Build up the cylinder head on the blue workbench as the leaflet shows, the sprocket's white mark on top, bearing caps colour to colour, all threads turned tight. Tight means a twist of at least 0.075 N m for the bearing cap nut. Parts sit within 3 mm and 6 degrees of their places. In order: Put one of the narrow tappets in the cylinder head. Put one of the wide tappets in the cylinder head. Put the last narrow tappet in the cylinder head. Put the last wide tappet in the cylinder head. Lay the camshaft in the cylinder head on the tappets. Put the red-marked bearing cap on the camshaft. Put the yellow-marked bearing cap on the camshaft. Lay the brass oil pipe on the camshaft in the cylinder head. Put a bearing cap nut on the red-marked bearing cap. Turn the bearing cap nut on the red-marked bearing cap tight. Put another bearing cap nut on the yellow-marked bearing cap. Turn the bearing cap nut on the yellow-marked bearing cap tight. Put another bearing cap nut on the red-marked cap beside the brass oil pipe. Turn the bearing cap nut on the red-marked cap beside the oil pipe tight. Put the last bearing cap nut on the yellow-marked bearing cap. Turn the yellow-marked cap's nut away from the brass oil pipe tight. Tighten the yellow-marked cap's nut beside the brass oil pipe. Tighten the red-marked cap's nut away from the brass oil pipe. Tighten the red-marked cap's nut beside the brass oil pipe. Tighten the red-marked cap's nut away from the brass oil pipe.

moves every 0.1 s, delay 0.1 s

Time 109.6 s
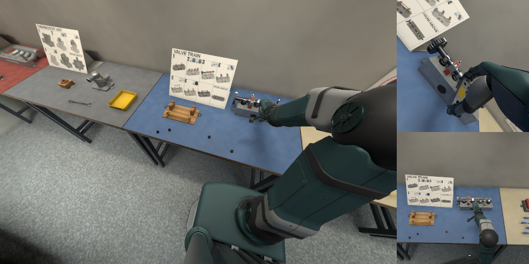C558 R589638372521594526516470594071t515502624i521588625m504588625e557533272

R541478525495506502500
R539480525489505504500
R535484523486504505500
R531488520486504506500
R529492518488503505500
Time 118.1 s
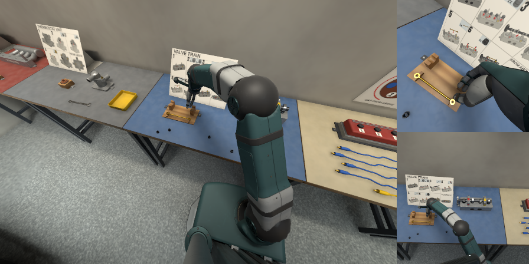C558 R484643388471589464523543587015t515532624i521562625m504562625e529551302

R468514502485498494500
R470517501488497495500
R475519501491497496500
R485519500
R494515500
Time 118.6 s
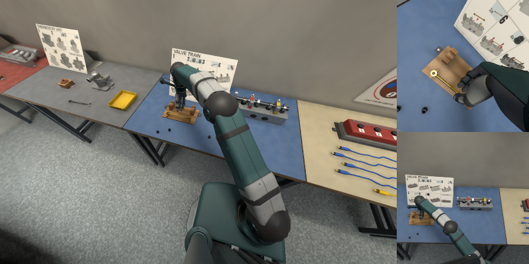C558 R469651388481580443524560577015t515532624i521562625m504562625e517573316

R499507500500500500500
R500502500
hold
hold
R500505502500499500500
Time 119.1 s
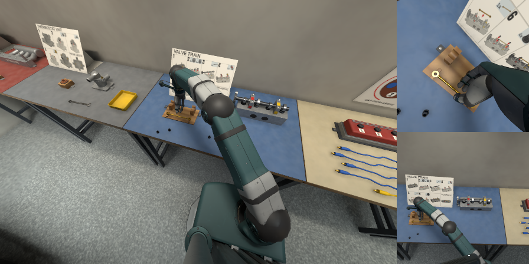C558 R469654388481580443524560576015t515532624i521562625m504562625e515576317

R499511503
R499515502500499500500
R499514499
R499513497
R499510497
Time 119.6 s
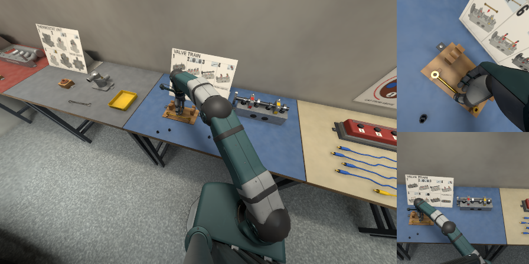C558 R468660388482580443523560577015t515532624i521562625m504562625e514579318

R499507497500499500500
R500504497
R500502498
hold
hold
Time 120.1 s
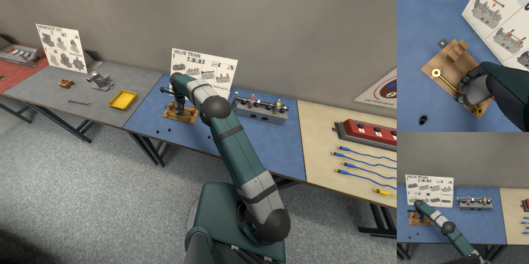C558 R468663387483580443522560577015t515532624i521562625m504562625e514579318

Rt500504500i500496500m500496500
hold
Ri500496500m500496500
Rt500503500i500496500m500496500
Rt500498500i500496500m500496500
Ri500496500m500496500
